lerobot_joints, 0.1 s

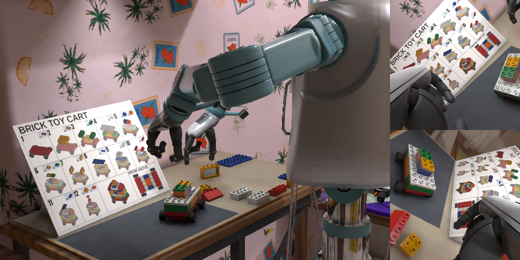R joints 66 38 -89 109 41 -50 28, 443 -69 110, 8 -6 -100, 61 79 0, 46, tips 15 4 125, 15 88 126, 6 43 74. L joints 63 83 -76 137 48 -52 45, 381 280 205, 0 0 -100, -94 34 0, 17, tips 17 -24 107, 17 -69 108, 6 -44 74. Torso joints 381. Base. Camera -195 1429 585, 39 -89 -23, -92 -39 -2
{"right_j1.pos": 65.6, "right_j2.pos": 37.8, "right_j3.pos": -89.3, "right_j4.pos": 108.9, "right_j5.pos": 41.0, "right_j6.pos": -49.9, "right_j7.pos": 28.4, "right_grip.pos": 48, "right_thumb_x.pos": 15.2, "right_thumb_y.pos": 4.5, "right_thumb_z.pos": 124.7, "right_index_x.pos": 15.0, "right_index_y.pos": 87.9, "right_index_z.pos": 125.6, "right_middle_x.pos": 6.0, "right_middle_y.pos": 43.4, "right_middle_z.pos": 73.6, "left_j1.pos": 62.7, "left_j2.pos": 82.7, "left_j3.pos": -76.3, "left_j4.pos": 136.5, "left_j5.pos": 48.5, "left_j6.pos": -52.0, "left_j7.pos": 45.4, "left_grip.pos": 18, "left_thumb_x.pos": 16.9, "left_thumb_y.pos": -24.1, "left_thumb_z.pos": 106.7, "left_index_x.pos": 17.2, "left_index_y.pos": -69.3, "left_index_z.pos": 107.7, "left_middle_x.pos": 6.3, "left_middle_y.pos": -43.7, "left_middle_z.pos": 73.9, "t1.pos": 381.3, "forward.pos": 0.0, "left.pos": 0.0, "turn_left.pos": 0.0}

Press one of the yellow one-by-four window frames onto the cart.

{"right_j1.pos": 66.8, "right_j2.pos": 46.8, "right_j3.pos": -90.0, "right_j4.pos": 107.2, "right_j5.pos": 52.0, "right_j6.pos": -41.8, "right_j7.pos": 17.5, "right_grip.pos": 52, "right_thumb_x.pos": 15.1, "right_thumb_y.pos": 2.2, "right_thumb_z.pos": 123.9, "right_index_x.pos": 15.0, "right_index_y.pos": 90.9, "right_index_z.pos": 124.9, "right_middle_x.pos": 6.0, "right_middle_y.pos": 43.4, "right_middle_z.pos": 73.9, "left_j1.pos": 62.7, "left_j2.pos": 82.7, "left_j3.pos": -76.3, "left_j4.pos": 136.5, "left_j5.pos": 48.5, "left_j6.pos": -52.1, "left_j7.pos": 45.4, "left_grip.pos": 18, "left_thumb_x.pos": 17.0, "left_thumb_y.pos": -24.5, "left_thumb_z.pos": 106.7, "left_index_x.pos": 17.2, "left_index_y.pos": -69.3, "left_index_z.pos": 107.7, "left_middle_x.pos": 6.3, "left_middle_y.pos": -43.8, "left_middle_z.pos": 73.2, "t1.pos": 381.5, "forward.pos": 0.0, "left.pos": 0.0, "turn_left.pos": 0.0}
